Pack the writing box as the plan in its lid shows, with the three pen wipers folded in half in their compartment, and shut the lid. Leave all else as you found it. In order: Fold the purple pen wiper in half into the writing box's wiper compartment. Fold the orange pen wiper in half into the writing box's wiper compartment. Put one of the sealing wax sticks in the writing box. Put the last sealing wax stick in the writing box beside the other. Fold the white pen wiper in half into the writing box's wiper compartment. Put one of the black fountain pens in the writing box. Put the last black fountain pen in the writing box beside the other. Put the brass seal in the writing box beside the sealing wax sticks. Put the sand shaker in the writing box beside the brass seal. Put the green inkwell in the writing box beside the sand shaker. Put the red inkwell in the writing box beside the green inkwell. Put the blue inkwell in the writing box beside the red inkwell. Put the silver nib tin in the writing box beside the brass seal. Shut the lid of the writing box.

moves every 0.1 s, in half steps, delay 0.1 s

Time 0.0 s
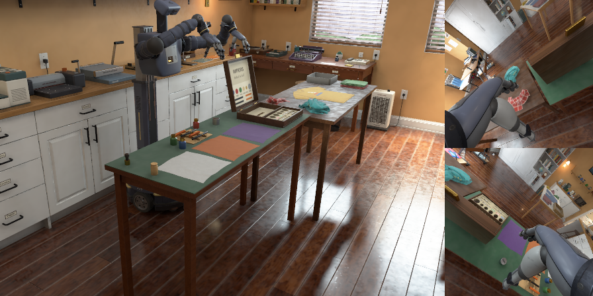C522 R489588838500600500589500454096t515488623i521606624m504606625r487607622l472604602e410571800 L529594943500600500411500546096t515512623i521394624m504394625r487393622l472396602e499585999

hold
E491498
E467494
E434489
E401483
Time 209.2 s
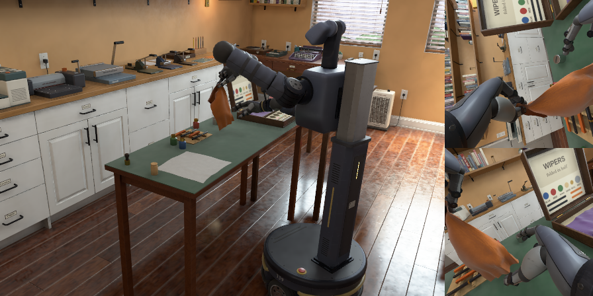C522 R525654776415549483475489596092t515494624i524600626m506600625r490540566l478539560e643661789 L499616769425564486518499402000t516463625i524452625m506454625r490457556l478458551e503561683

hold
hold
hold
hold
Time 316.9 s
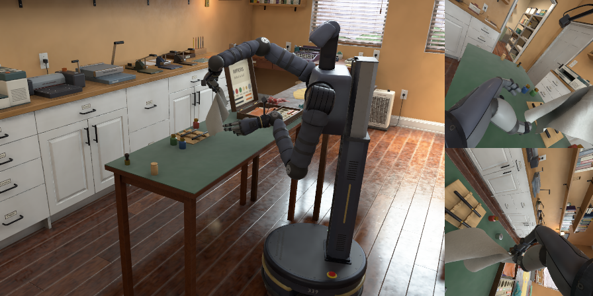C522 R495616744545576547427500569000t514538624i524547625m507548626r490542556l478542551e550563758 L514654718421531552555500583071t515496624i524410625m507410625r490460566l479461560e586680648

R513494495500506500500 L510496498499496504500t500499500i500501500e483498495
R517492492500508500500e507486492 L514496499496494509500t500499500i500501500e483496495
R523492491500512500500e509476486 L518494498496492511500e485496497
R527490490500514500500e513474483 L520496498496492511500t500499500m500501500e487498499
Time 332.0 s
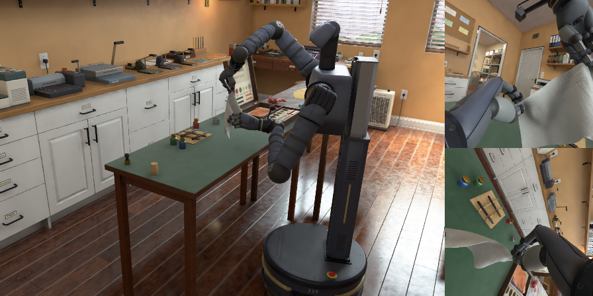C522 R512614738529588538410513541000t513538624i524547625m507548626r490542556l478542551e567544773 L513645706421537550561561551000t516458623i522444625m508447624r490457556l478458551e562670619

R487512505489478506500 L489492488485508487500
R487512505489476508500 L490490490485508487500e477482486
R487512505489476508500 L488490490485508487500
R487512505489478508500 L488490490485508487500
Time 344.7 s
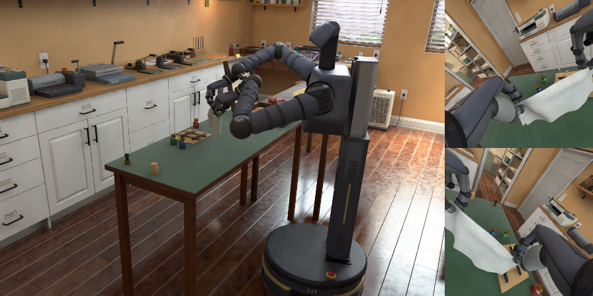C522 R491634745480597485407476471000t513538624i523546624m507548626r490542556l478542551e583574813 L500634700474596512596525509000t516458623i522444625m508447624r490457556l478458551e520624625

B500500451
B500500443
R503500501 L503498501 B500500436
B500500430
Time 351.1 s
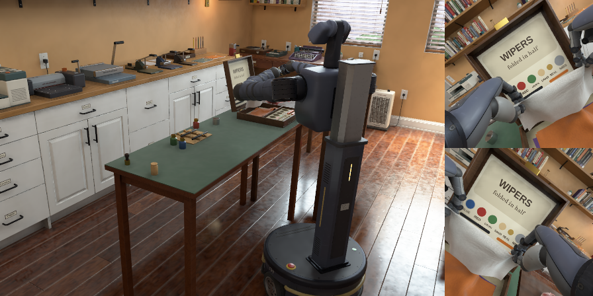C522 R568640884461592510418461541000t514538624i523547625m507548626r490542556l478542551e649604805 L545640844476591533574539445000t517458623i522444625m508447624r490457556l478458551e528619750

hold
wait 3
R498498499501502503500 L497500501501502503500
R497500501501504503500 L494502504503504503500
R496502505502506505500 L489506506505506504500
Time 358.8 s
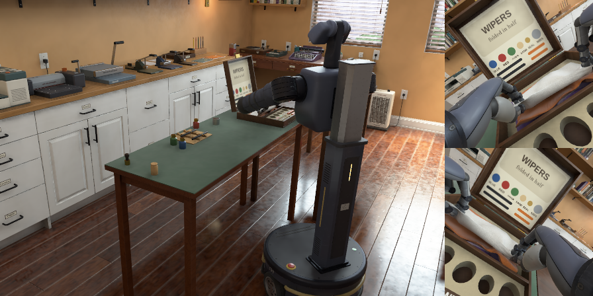C522 R588667872464593509417463542000t514538624i523547625m507548626r490542556l478542551e683616807 L561669835478592532574537444000t517458623i522444625m508447624r490457556l478458551e534636747

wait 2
Rt504527488i496488494m498487491l500500501 Lt502478490i499513495m498510495
R498500499t503517494i498496498m499495495r500499502l501499503 L500498500499500502500t500490496i500506497m498503498r500500503l500501501
R498500499501500503500t502499499i501510501m500511499r500498505l501498507 Lt498505501i501497500m499494501r501504506l501501504
Rt502500501i502507501m500507500r500498509l500498505 Lt498508501i500496500m499493501r501504507l501502505
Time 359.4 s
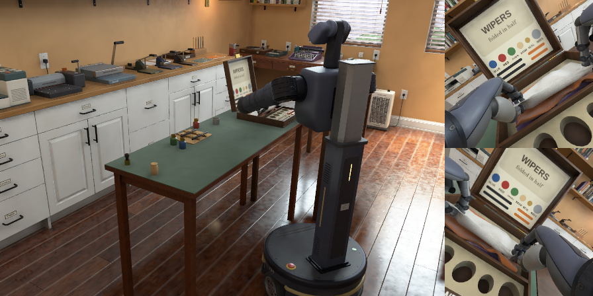C522 R588667872463593509417463542000t514539624i523549625m506550626r490542558l478541553e683616807 L561669835478592532573538444000t517459623i523444625m507446624r490457558l478459552e534636747

Rt501489501i500510499m500514500 Lt498516501i500489500m499487501r500501506
R498500499500502500500t500488501i500513499m500512500l500500502 Lt499512501i500491500m500491501
Rt500491500i500510500m500509500 Li500495500r500500502l500500502
Rm500503500l501500502 Lt500501500r500500502
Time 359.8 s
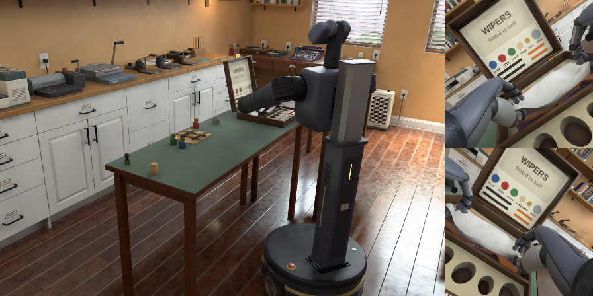C522 R587667872463592510418462543020t515529625i524563625m506565625r490540566l478539558e683616807 L561669835477592532573538443024t515473624i523434625m506434625r490460565l479460556e534636747

Lr500500501l500500502
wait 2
Ll500501501
R501498498
R503498499 L501498498
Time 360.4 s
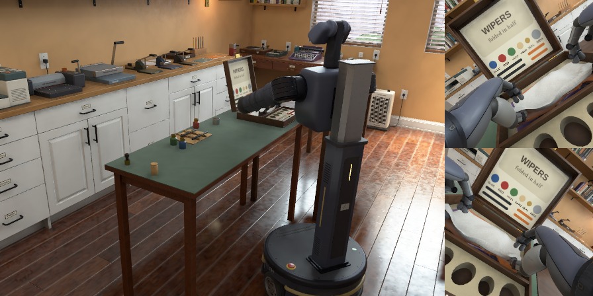C522 R587667872463592510418462543024t515527624i524566625m506567625r490540566l479539559e684616807 L561669835478592532573538443024t515473624i523434625m507433625r490460566l478461559e534636747

R503496499 L502496496i500499500
R505490498 L503492497
R507486494500498500500t500499500i500501500m500501500 L506488496t500501500m500499500l501500500
R509482493 L509482493
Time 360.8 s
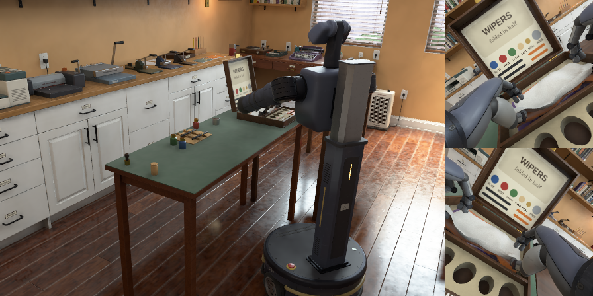C522 R588666871462592510418462543025t515527624i524567625m506567625r490540566l479539559e685615807 L562668834478592532573538443025t515473624i523433625m507433625r490460566l478461560e534635747

R511480494499500497500t500498500i500502500m500502500 L510478491501498498500t500502501i500498501m500498500
R514476493497500497500 L513476490499498497500
R516474494496500494500t500498500i500502500 L513474490496500494500t500502500i500498500
R516472494496500494500m500501500 L514472488494500493500m500499500
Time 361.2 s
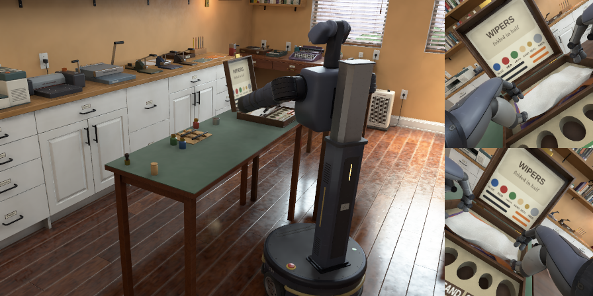C522 R591661870465593508417465543029t515525624i524569625m506569625r490540566l479539559e689611807 L565663832480593531575535443029t515475625i523431626m507431625r490460566l479461560e534634748

R518468493497500492500 L510470487494500493500
R519464491496500489500 L509466484493500491500
R520460489494500489500 L506462481493500491500e491482505
R520460489492500488500e508456501 L504464480493500491500
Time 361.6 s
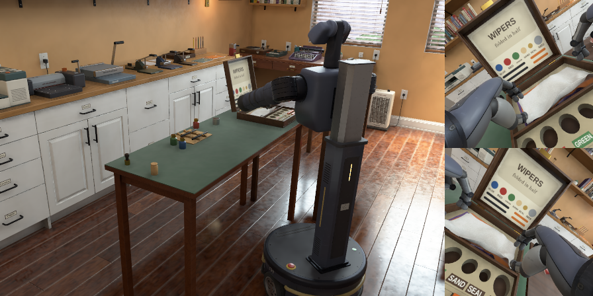C522 R596654868471596505415472544030t515524624i524569625m506569625r490540566l479539559e692603807 L567656829485595527577528442030t514476624i523430625m507431625r490460566l479461560e533632749

R519464491494500489500e507460499 L503468484493500491500
R514474493495500491500e505472498 L503476488492500492500
R511484496496500494500 L501486492495500496500
hold
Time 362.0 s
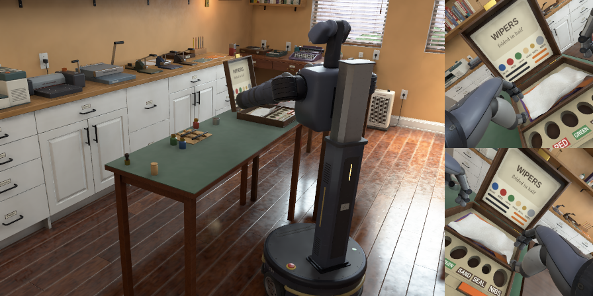C522 R599648866477597502413479545030t515524624i524569625m506569625r490540566l479539559e693597807 L568651826491597523578521441030t514476624i523430625m507431625r490460566l479461560e532629749

hold
hold
L500498500
hold
hold
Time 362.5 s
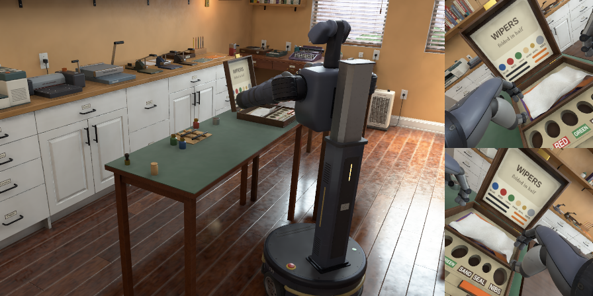C522 R599648867478597502413479545030t515524624i524569625m506569625r490540566l479539559e693597807 L568651826491597522578521441030t514476624i523430625m507431625r490460566l479461560e532629749

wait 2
R505498498 L493498495498500499500
R512496497500502500500 L484498487t501499500m500501500
R527492494501508498500 L465500476498498499500i500501500
R536488492501512498500t500499500m500501500 L448500464498496499500i501500500
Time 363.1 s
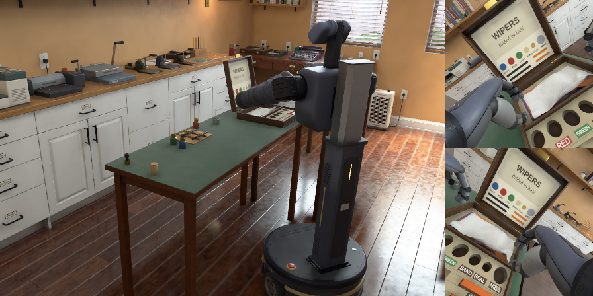C522 R601647866478597502414479546030t515524624i524569625m506569625r490540566l479539559e696595806 L565650824491597522578520441030t515476624i523430625m507431625r490460566l479461560e529630747

R546486489501514498500 L435500454496496498500t500496499i500502499m500502499r500500499l500500499
R552484490500516500500i500501500 L428500449496496500500t500499500i500502500m500501500r499500500l500499500
R555484489500516500500e551472478 L424500448496496500500t500497500m500502500r500500499l500499500e438498447
R553486488501516498500t500499500 L427500447496498498500t500501501m500500501r500500501l500500501
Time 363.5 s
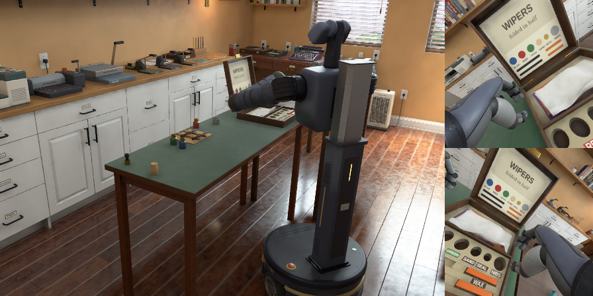C522 R611644864479598505419480556031t515524624i524570626m506570625r490540566l479539559e706590802 L551651814491598519580519443026t515473624i524432625m507433625r490460566l479461559e517631737

R551486487501518498500 L427498447496498498500t500497500m500502500r501500500l500501500
R551486487501518498500i500501500m500501500 L428500445494496499500t499500500m500501500r500500501
R553486488501518498500 L429500443494496499500m500500499
R554488486501516498500t500499500 L430500444t500501500i500501500m500499500e452488429
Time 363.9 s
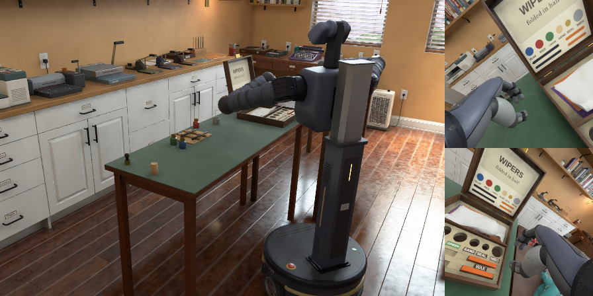C522 R622641862480598509427480565033t515523624i524571626m506571625r490540566l479539559e716587797 L536651802491598516581516444023t515472624i524433625m507434625r490460566l479461559e506631723

R552488485499516497500 L431500442496498498500e454484426
R549486486499518497500i500501500m500501500 L431498442496496498500t500499500i500499500e459484424
R549488486501518498500 L432500440496496500500t501500500i500501500m500501500e462482421
R550490485501518498500t501499500 L434502441496498500500t500501500i500501500
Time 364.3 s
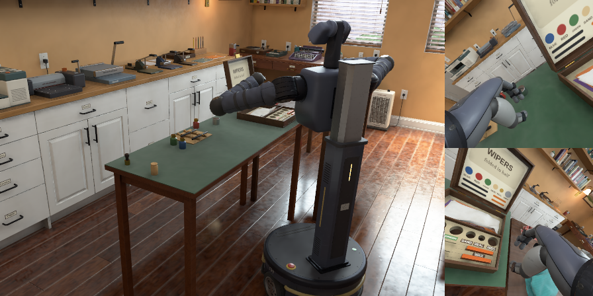C522 R634639859483598511436481574034t514522624i524572626m506572625r490540566l479539559e725586790 L521650790492599513582514445024t515472624i524433625m507433625r490460567l478461559e496627706

R550490485499518497500 L435502439496498500500t500501500i500501500
R548488484502518496500t500499500m500501500 L435506439496498498500t500499500
R547490483502518496500 L435510439496498498500t500499500
R547490483499518497500t500499500i500501500 L435512437496498498500
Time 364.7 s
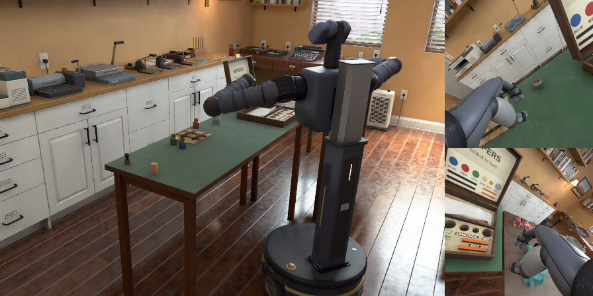C522 R644636856486598514446481582036t515521624i524572626m506573625r490540566l479539559e732588784 L507652777492599510583512446023t515472624i524434625m507434625r490460567l478461559e491622687

R548490484499518497500 L437514438496498500500
R548490484499518497500t500499500 L437516438t500499500m500501500
R548490484499518497500 L438518436498498499500
R547492483502520496500t500499500i500501500m500501500 L439520435496498498500
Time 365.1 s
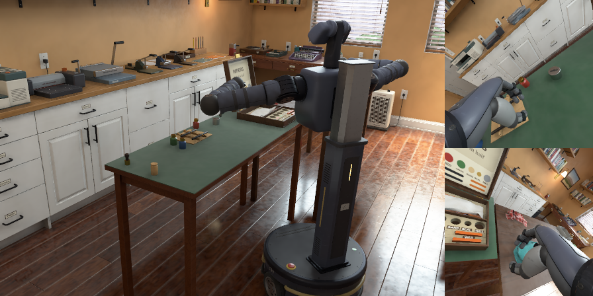C522 R655634852490598515457482589037t515521624i524573626m507573625r490540566l479539559e738590778 L493655764492599508584511447022t515472624i524434625m507435625r490460567l478461559e490613668

R547492483502520496500 L441522435496498498500
R544492484499518497500t500499500 L441524435t500501500
R539492484499516497500 L447522440498498499500
R534494486499514497500 L455518448
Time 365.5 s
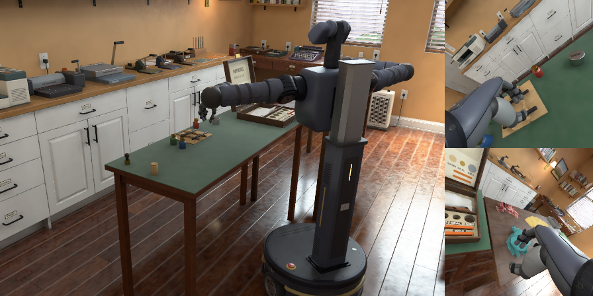C522 R665633849494598517470482594039t515520624i524574626m507574625r490540566l479539559e743593772 L481660750493600506585509447022t515472624i524434625m507435625r490460567l478461559e493599653

R525496491499510497500 L467514464498498499500
R515498496499506497500 L479508478
R506500496500504500500 L491504490
R501500498
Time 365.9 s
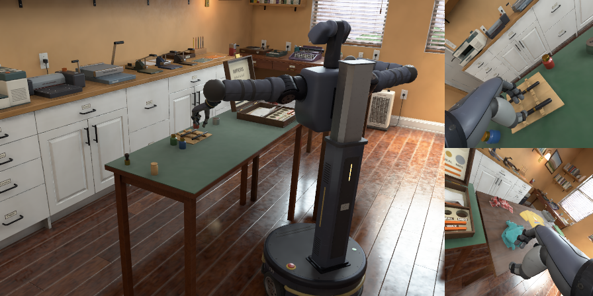C522 R669632847496598517476483596039t515520624i524574626m507574625r490540566l479539559e744595770 L475662743493600505585508448022t515472624i524434625m507435625r490460567l478461559e495594649

hold
hold
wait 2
L499500502
L499502502
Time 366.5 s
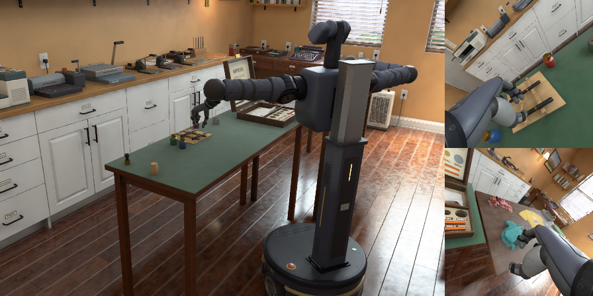C522 R669632847496598517477482596039t515520624i524574626m507574625r490540566l479539559e744595770 L475662743493600505585508448022t515472624i524434625m507435625r490460567l478461559e495594649

hold
hold
hold
L500504500
L498510499498500499500
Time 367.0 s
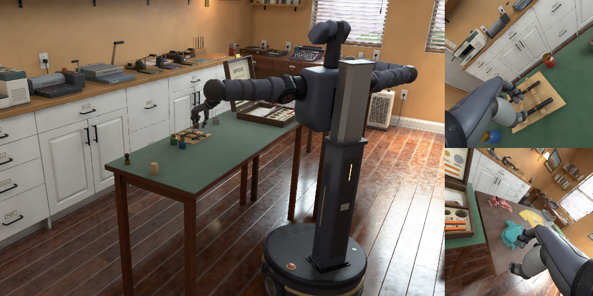C522 R669632847496598517477482596039t515520624i524574626m507574625r490540566l479539559e744595770 L475663743493600505585508448022t515472624i524434625m507435625r490460567l478461559e495595650

L498520499
L498528499496502498500
L498532499497502497500
L497534501
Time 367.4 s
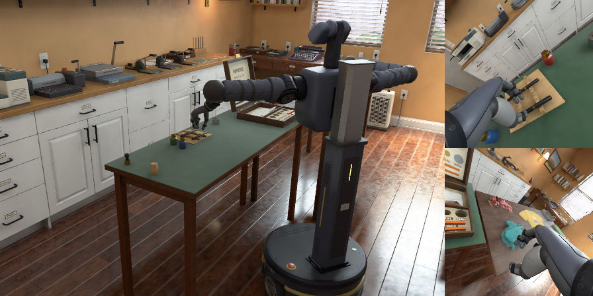C522 R669632847496598517477482596039t515520624i524574626m507574625r490540566l479539559e744595770 L474667743494600503585506447022t515472624i524434625m507435625r490460567l479461559e494597651

L500532500499500497500
L500528500
L500522500498500499500
L500516500
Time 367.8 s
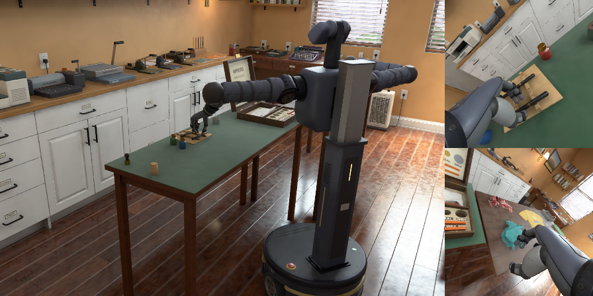C522 R669632847496598517477482596039t515520624i524574626m507574625r490540566l479539559e744595770 L474674743496600502585504447022t515472624i524434625m507435625r490460567l478461559e493599653

L500510500
L500506500
hold
hold
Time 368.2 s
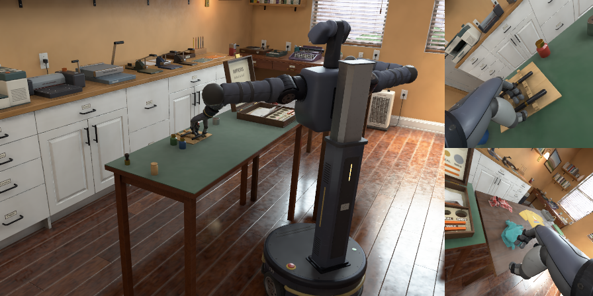C522 R669632847496598517477482596039t515520624i524574626m507574625r490540566l479539559e744595770 L474676743496600501585504447022t515472624i524434625m507435625r490460567l478461559e493600653

hold
Lt500495500i500505500m500505500
hold
Li500505500m500505500
Lt500496500i500505500m500505500
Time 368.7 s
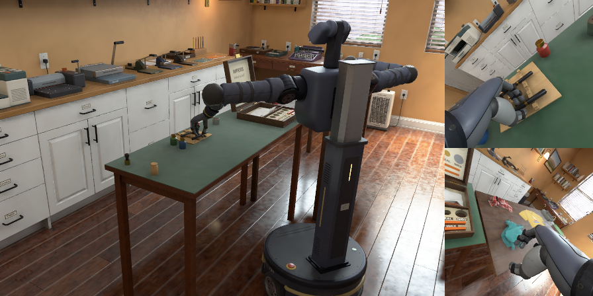C522 R669632847496598517477482596039t515520624i524574626m507574625r490540566l479539559e744595770 L474676743496600501585504447013t515468624i524439625m507440625r490460567l479461559e493600653

Lt500496500i500505500m500505500
Lt500496500i500505500m500505500
Lt500498499i500501499m500501499
Lt500493498i499502499m499503498r500500499
